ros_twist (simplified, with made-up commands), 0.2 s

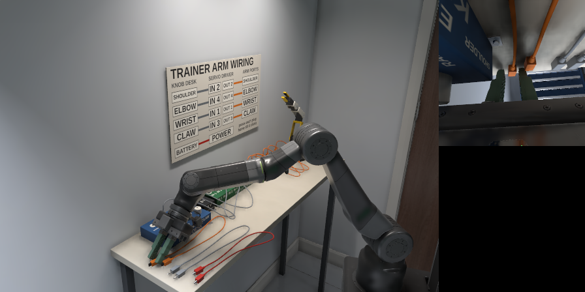R 690 376 839, 25 66 -71, -94 35 0, 21. Base. Camera 247 1079 1463, 32 -89 -34, -94 -33 -1

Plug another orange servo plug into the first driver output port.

twist: {linear: {x: -0.002, y: -0.004, z: 0.000}, angular: {x: 0.00, y: 0.00, z: 0.00}}
gripper: {position: 0.000}
cmd_vel: {linear: {x: 0.000, y: 0.000}, angular: {z: 0.00}}
